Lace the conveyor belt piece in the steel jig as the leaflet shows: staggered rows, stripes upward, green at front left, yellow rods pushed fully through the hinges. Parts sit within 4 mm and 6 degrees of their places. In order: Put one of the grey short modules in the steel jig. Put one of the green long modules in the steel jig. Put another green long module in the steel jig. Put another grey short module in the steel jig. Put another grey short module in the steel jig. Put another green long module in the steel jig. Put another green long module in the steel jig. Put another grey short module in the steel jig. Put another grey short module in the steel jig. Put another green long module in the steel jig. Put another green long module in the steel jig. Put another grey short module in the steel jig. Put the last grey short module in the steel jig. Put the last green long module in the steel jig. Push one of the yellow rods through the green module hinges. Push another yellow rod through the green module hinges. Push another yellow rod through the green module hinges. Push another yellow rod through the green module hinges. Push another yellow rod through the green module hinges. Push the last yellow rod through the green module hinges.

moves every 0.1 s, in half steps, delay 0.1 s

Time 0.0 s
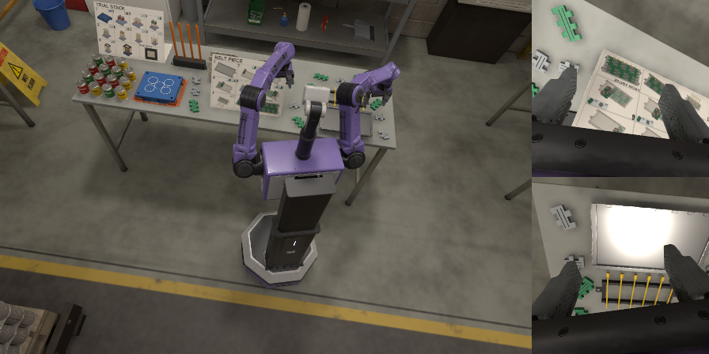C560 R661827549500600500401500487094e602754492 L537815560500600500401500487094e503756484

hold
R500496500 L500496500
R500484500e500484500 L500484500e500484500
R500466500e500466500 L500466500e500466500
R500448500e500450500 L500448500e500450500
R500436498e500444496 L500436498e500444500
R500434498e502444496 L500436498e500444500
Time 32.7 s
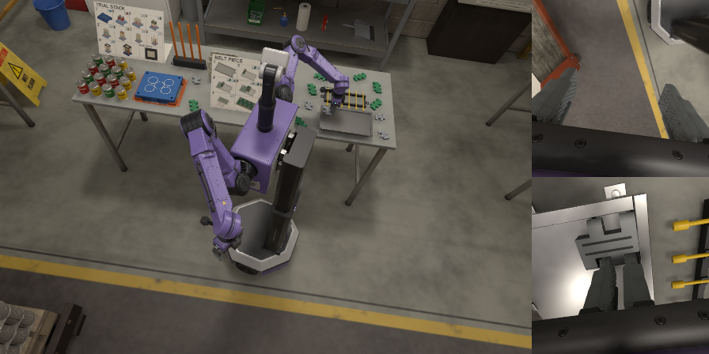C560 R622877580500600500513500599013e552776589 L485803346500600500563500578094e457726422

hold
hold
R500500500
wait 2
R500484500
R500466500
R500446500
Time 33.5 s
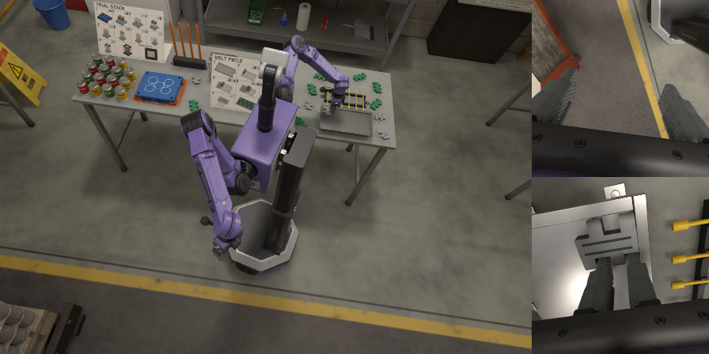C560 R622877580500600500513500599020e552776589 L485803346500600500563500578094e457726422

R498436501
R500440500
R500452500
R500472500
hold
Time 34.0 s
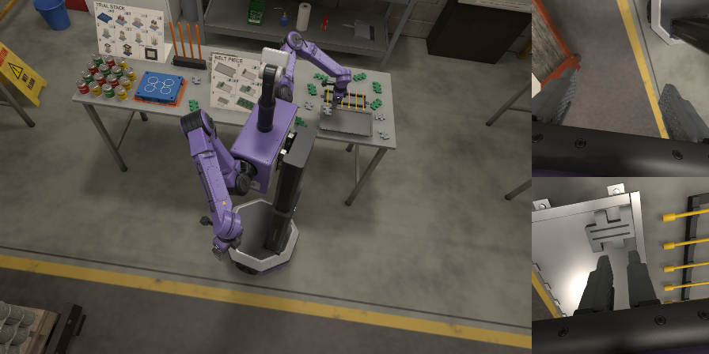C560 R622865580501600500513500599020e548771589 L485803346500600500563500578094e457726422

R500496500
hold
hold
B496500504
B483500517
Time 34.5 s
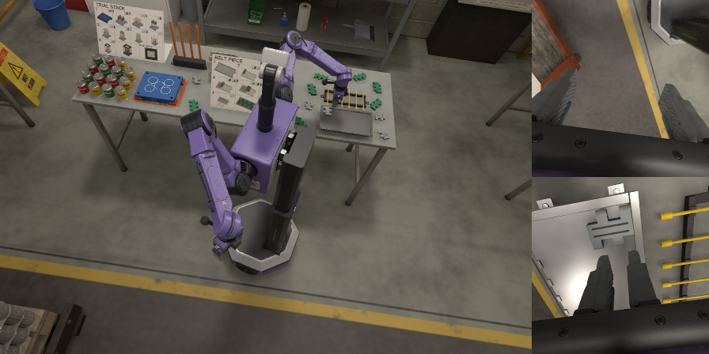C560 R622864580500600500513500599020e547771589 L485803346500600500563500578094e457726422

B467499535
R508502498 L513500495 B455497555
R509502496 B451496561
B454497555
B466498540
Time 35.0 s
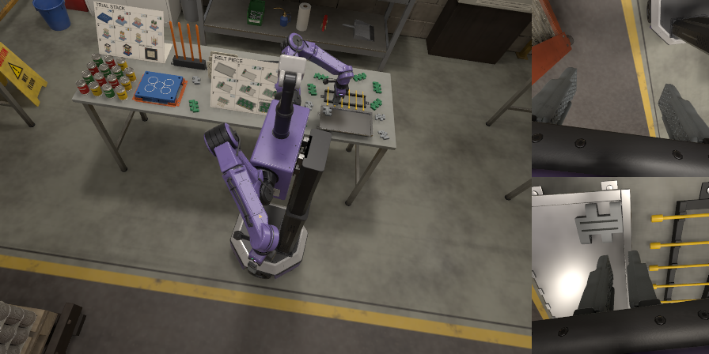C560 R624864584500600500500500600020e548771584 L519803334500600500553500585094e477726409

R493500505 B483498524
B496498518
B501498521
B500498526
B500498520
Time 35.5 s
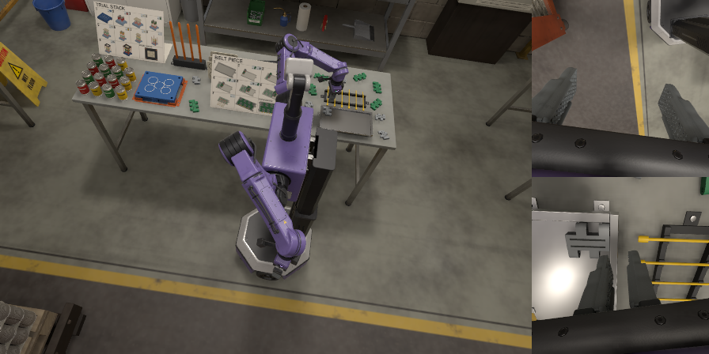C560 R616864590501600500490500600020e543771582 L534803332500600500544500590094e491726400

R510500496 L508500498
hold
hold
L494500502
hold
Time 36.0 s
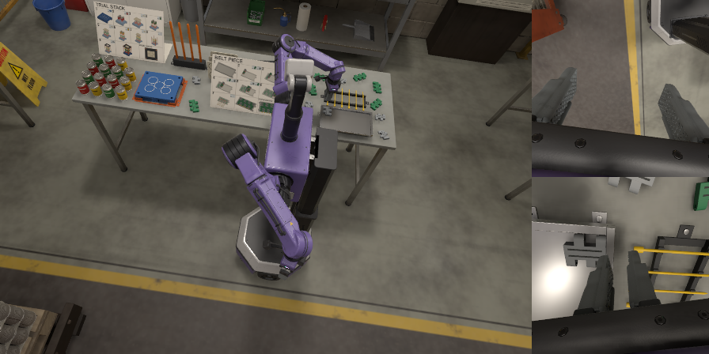C560 R613864592500600500488500599020e539771582 L538802331500600500542500591094e492726398

hold
hold
hold
hold
hold
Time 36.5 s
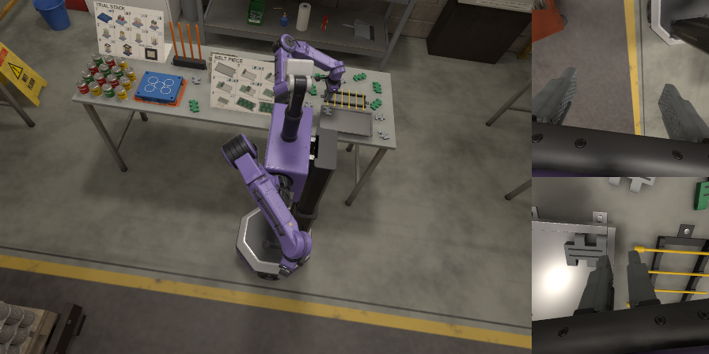C560 R613864591500600500488500599020e539771582 L538803331500600500542500591094e492726398

hold
hold
R500476500 B500500500
R498450500
R486418498500498500500
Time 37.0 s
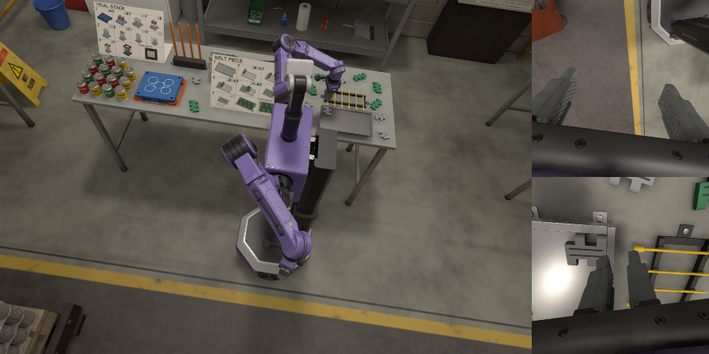C560 R613862591500600500488500599020e539771582 L538803331500600500542500591094e492726398

R468402494
R438404489
R412420483500498500500
R388446481e396450447
R374470479e389458437
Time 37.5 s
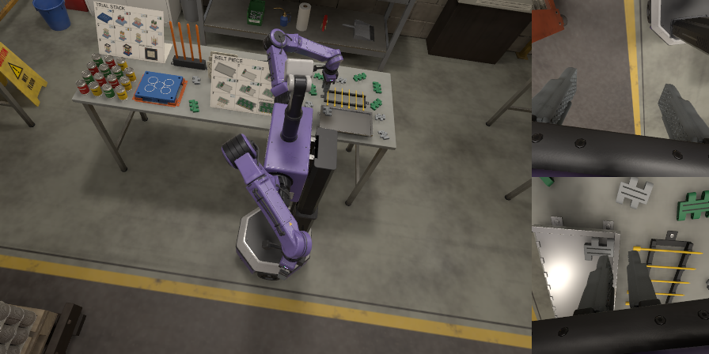C560 R603844590501600501487499599020e527761576 L538803331500600500542500591094e492726398

R368488477498498502500e389468431
R366498477e391472421
R366500477498498502500e399478413
R366500477e403482403
R364500475498498502500e409484393
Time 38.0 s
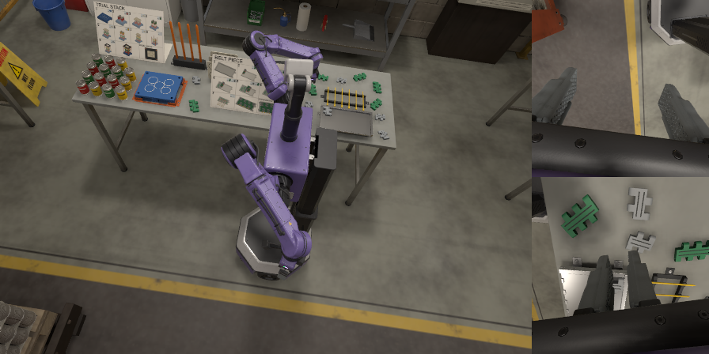C560 R575841585501600501486500599020e504754561 L538803331500600500542500591094e492726398

R366502475e419488387
R366502477500496502500e429490381
R366502479e439494377
R364504481e451496376
R364506483e463500380
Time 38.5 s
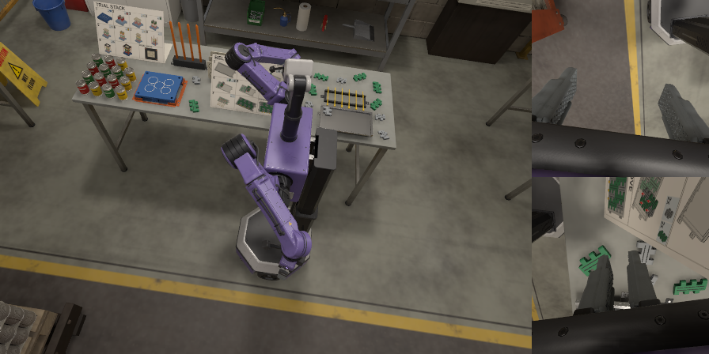C560 R544841580501600501484499599020e484751531 L538803331500600500542500591094e492726398

R364510485498498502500e475502388
R366512489e483506400
R366514493e487508412
R364516497500498502500e491510426
R364520499
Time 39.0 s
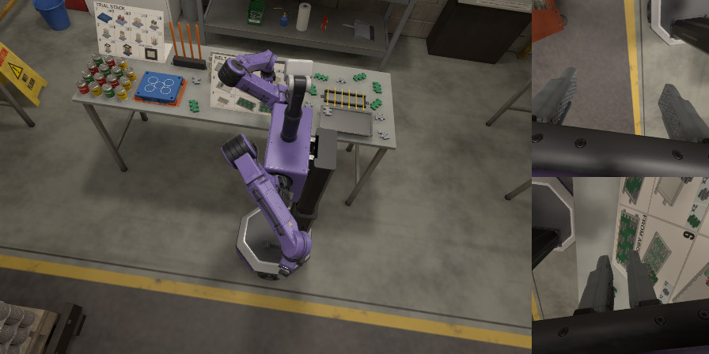C560 R519843578501600500483500599020e481753514 L538803331500600500542500591094e492726398

R364522501500498502500e506492462
R364524503e516476488
R364526505500498502500e522464510
R366528509500498502500e518470526
R366528513e504492528
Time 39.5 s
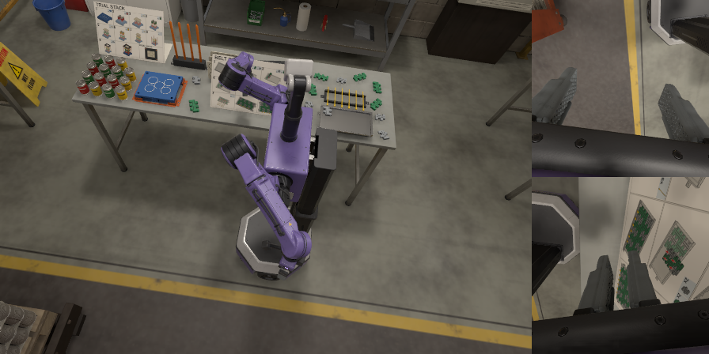C560 R488849578501600500482500598020e482750508 L538803331500600500542500591094e492726398

R366528513500498502500e488516524
R366530513e478536520
R366530511500498502500e474546520
R366532511500498502500e472552524
R368532513e472556528
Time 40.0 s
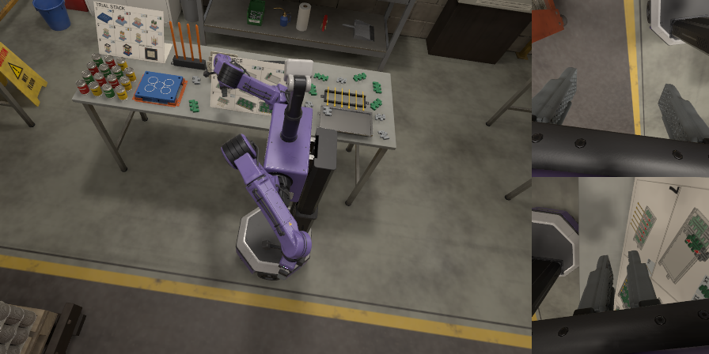C560 R463855581501600500481500598020e480754511 L538803331500600500542500591094e492726398

R368532513500498502500
R370536513500498502500
R374542511500496502500
R386554511
R402564511
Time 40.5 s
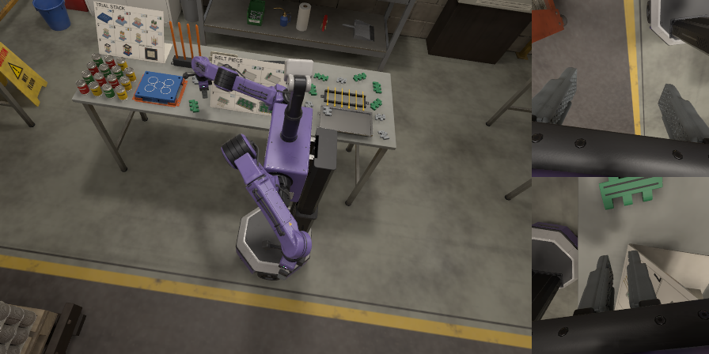C560 R435862583501600499479501598020e474767519 L538803331500600500542500591094e492726398

R434566509e490578534
R464558504
R488538502
R498520500
R500506500
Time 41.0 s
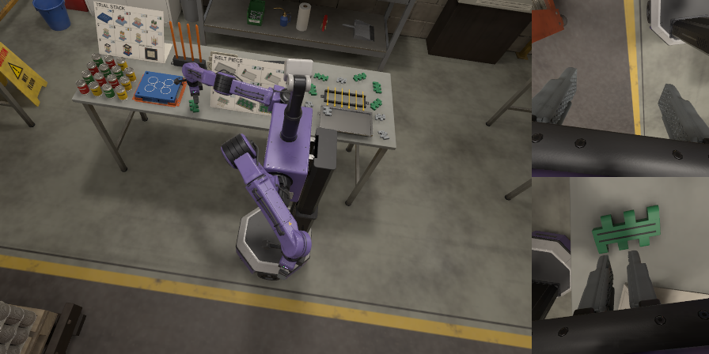C560 R424873585501600500478501598020e472781527 L538803331500600500542500591094e492726398

hold
hold
R504518504500498500500
R510534506
R514544506
R510544506
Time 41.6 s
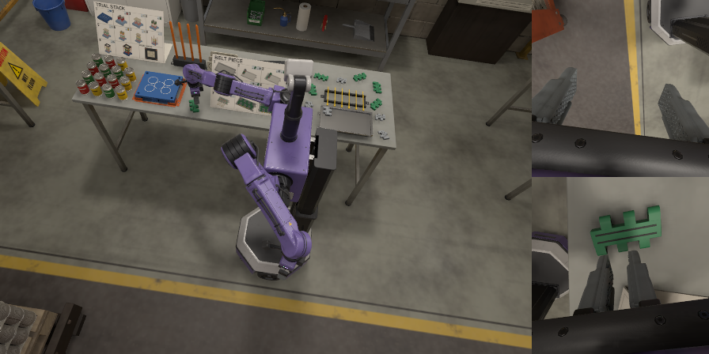C560 R425876585500600500478500597020e472783527 L538803331500600500542500591094e492726398

R508540504
R504536502
R502534502502500500500
R502530500
R500520500
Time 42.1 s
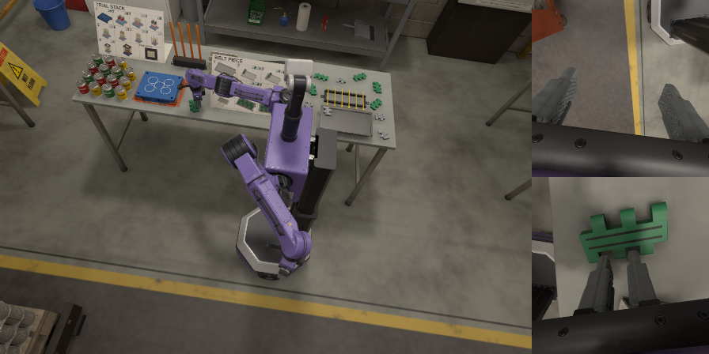C560 R427885586500600500478500597020e472789529 L538803331500600500542500591094e492726398

hold
hold
hold
R500500500500500500480
hold
